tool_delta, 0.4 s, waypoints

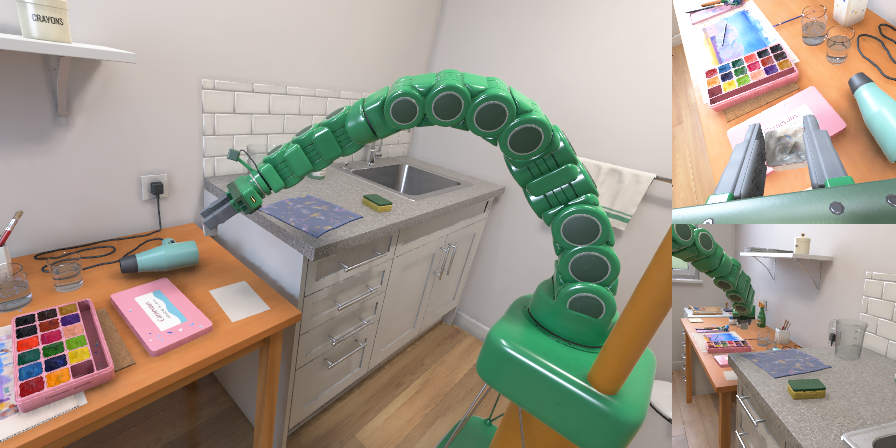R -247 353 753, -73 59 -34, -43 -1 90, 35. Camera 1340, 5 40 92, 99 -13 0

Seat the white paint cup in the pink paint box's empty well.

R524404628512501491497
